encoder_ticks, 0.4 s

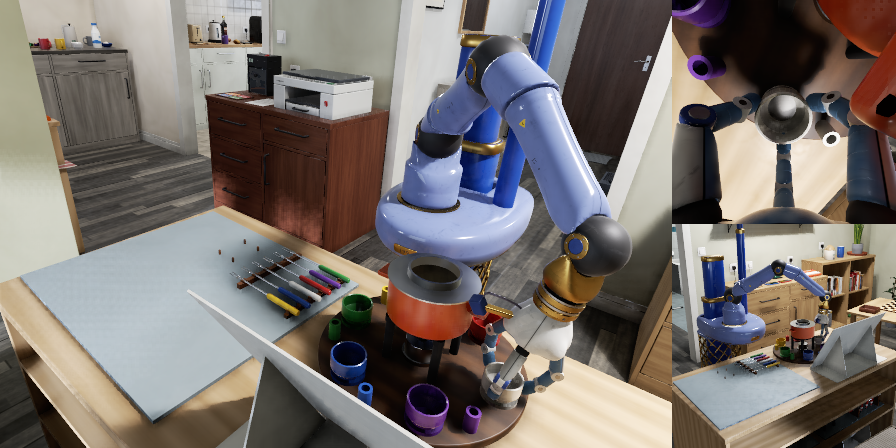R joints -37 52 13 79 -24 60 -117, 461 344 52, 4 -21 -98, -100 5 -5, 52, tips 0 -35 146, 29 17 146, -29 16 146. Torso joints 462. Base. Camera 1013 420 531, -72 -54 -44, -62 79 6
1625,2636,2199,2942,1780,2732,713,52,0,-35,146,29,17,146,-29,16,146,462,0,0,2048

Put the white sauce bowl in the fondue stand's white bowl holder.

1625,2636,2199,2941,1780,2734,713,60,0,-41,146,34,20,146,-35,20,146,462,0,0,2048
